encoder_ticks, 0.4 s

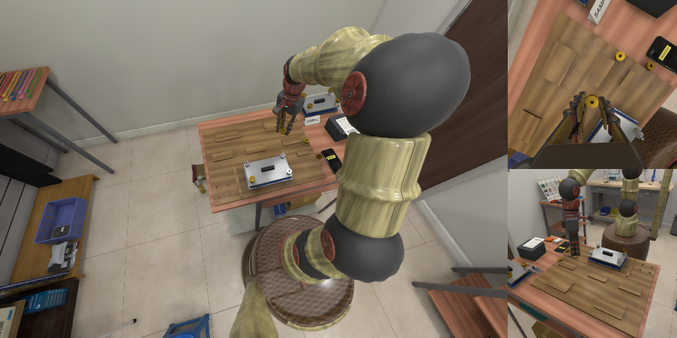R joints 8 0 27 98 0 54 45, 535 -68 131, 1 0 -100, -80 -60 0, 25. Torso joints 102. Camera 39 177 755, 46 -10 -88, -21 -98 0
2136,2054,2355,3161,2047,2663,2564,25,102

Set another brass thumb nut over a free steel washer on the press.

2132,2016,2363,3203,2048,2657,1992,18,102
